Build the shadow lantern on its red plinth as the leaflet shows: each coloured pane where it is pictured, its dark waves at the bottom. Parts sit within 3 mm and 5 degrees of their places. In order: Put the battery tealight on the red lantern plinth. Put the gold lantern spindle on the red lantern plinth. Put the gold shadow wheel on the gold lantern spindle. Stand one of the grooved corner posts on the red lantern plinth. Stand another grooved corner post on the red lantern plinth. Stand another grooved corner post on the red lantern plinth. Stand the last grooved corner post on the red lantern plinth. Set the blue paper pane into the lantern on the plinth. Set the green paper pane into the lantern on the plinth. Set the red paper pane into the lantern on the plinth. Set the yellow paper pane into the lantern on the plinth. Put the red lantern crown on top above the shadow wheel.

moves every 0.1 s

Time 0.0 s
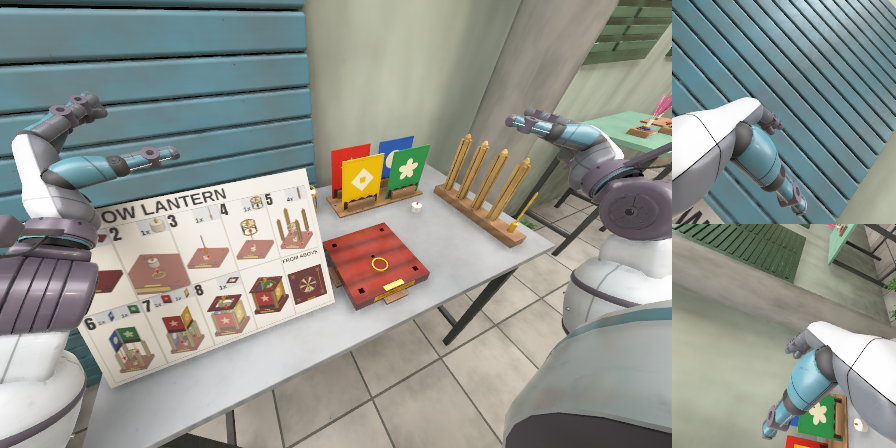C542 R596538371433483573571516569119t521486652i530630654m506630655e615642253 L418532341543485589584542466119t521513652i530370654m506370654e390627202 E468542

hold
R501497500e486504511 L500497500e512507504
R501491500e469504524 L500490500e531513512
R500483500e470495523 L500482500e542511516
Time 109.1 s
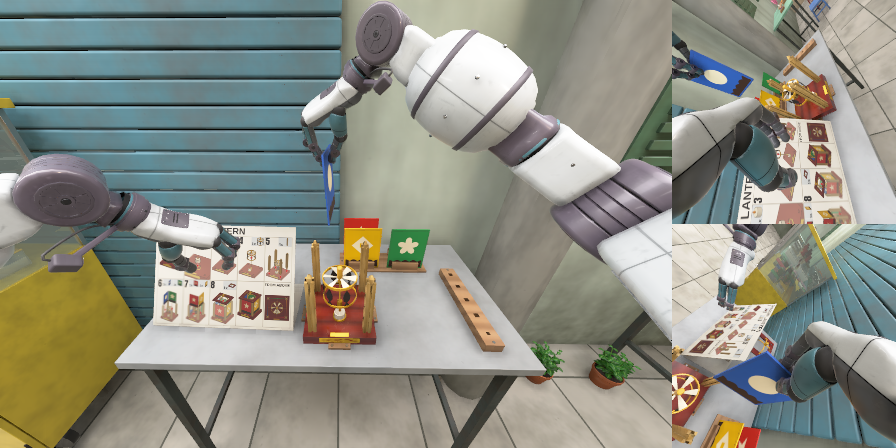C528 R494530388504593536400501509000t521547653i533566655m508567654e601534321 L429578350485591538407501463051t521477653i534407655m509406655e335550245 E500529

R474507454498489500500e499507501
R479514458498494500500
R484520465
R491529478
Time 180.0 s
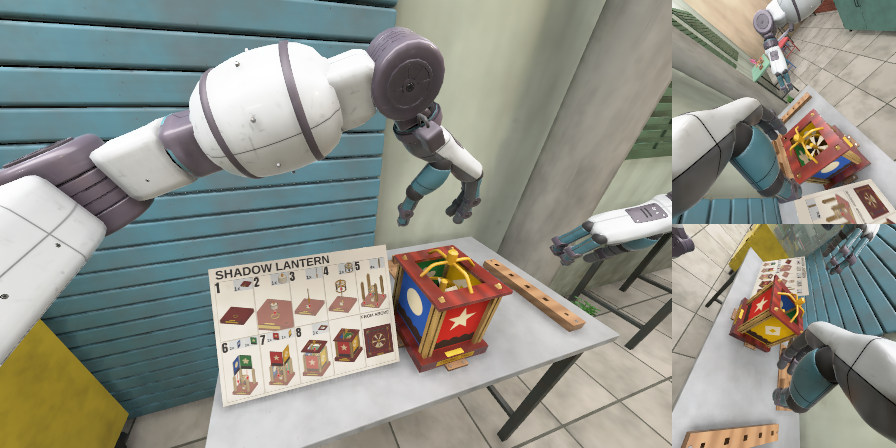C528 R644580357505592539401501511034t521531653i534585654m509585654e674547228 L547547347495597525403501476091t521498653i534387655m509387654e416526323 E500529

L465482482505497502500
L473488488503498502500e476490490
L483493493e485492493
L493497497499500501500
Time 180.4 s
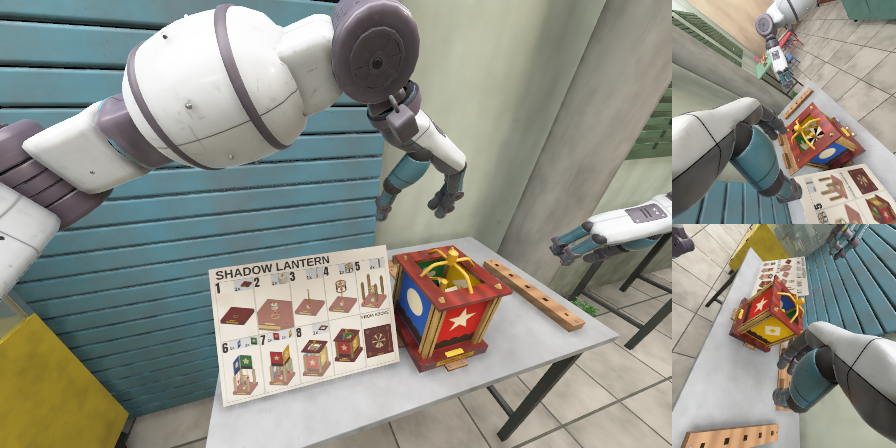C528 R644581357505592539401501511034t521531653i534585654m509585654e674547228 L534541341493595530404501473091t521498653i534387655m509387654e405522319 E500529

hold
hold
hold
hold
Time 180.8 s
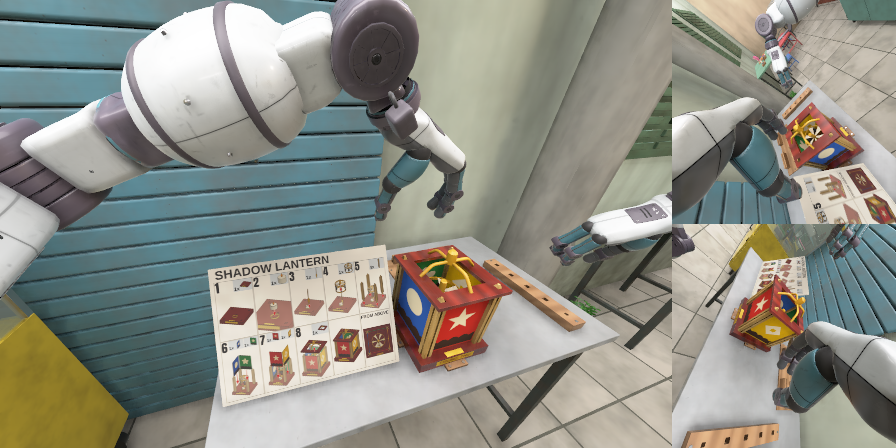C528 R644581357505592539401501511034t521531653i534585654m509585654e674547228 L534541341492595530404500473091t521498653i534387655m509387654e405522319 E500529

hold
hold
hold
hold
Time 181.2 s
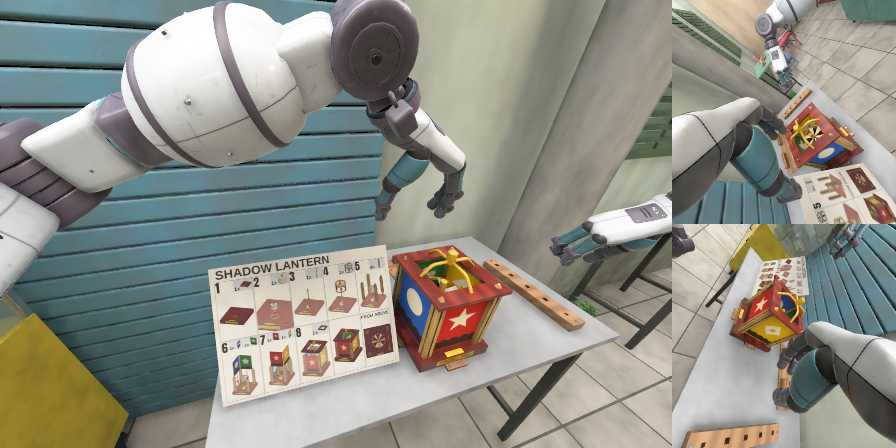C528 R644581357505592539401501511034t521531653i534585654m509585654e674547228 L534541341492595530404500473091t521498653i534387655m509387654e405522319 E500529

hold
hold
hold
hold
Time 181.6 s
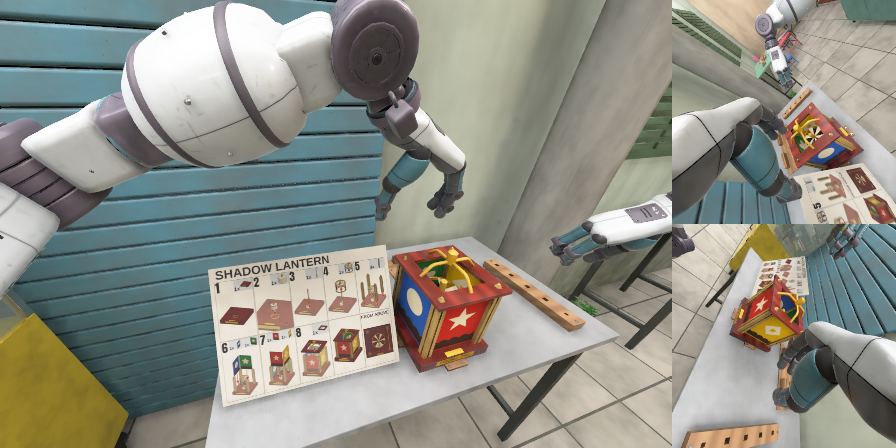C528 R644581357505592539401501511034t521531653i534585654m509585654e674547228 L534541341492595530404500473091t521498653i534387655m509387654e405522319 E500529

done
